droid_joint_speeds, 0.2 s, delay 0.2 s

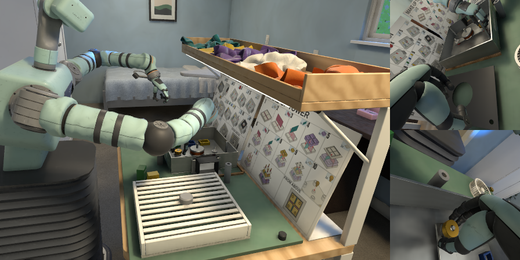R joints 84 35 -61 73 146 -107 -51, 514 -42 48, 0 0 -100, -73 68 0, 33, tips 13 16 105, 18 62 106, 3 62 105. L joints 57 93 -38 114 122 -63 3, 498 285 146, 1 0 -100, -64 77 0, 19, tips 14 -17 90, 14 -61 92, 5 -36 62. Torso joints 157. Base. Camera 296 -978 521, 27 89 -37, 96 -27 4

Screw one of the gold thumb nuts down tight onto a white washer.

[0.00, 0.00, 0.00, 0.00, 0.00, 0.00, 0.00, 0.63, 0.000, 0.017, 0.000, -0.002, -0.017, 0.000, 0.000, -0.015, 0.000, 0.00, 0.00, 0.00, 0.00, 0.00, 0.00, 0.00, 0.76, 0.000, 0.000, 0.000, 0.000, 0.000, 0.000, 0.000, 0.000, 0.000, 0.000, 0.000, 0.000, 0.00]
